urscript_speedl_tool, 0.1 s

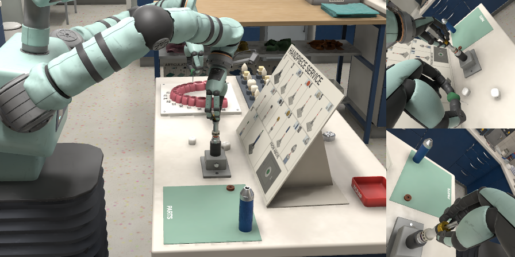R 56 495 1205, 0 100 -1, -39 0 -92, 10, tips 11 28 104, 21 50 105, 5 51 104. L 2 458 1413, 0 100 0, -40 0 92, 4, tips 15 -27 90, 16 -48 92, 5 -38 54. Base. Camera 642, 0 40 91, 100 0 0

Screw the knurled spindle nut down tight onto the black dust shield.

speedl(in_tool([-0.003, -0.003, -0.001, 0.00, -0.02, 2.13]), a=5) # right
rq_move(255) # right
set_thumb([0.000, 0.000, 0.000]) # right
set_index([0.000, 0.000, 0.000]) # right
set_middle([0.000, 0.000, 0.000]) # right
speedl(in_tool([0.000, 0.000, 0.000, 0.00, 0.00, 0.00]), a=5) # left
rq_move(255) # left
set_thumb([0.000, 0.000, 0.000]) # left
set_index([0.000, 0.000, 0.000]) # left
set_middle([0.000, 0.000, 0.000]) # left
set_base([0.000, 0.000, 0.00])
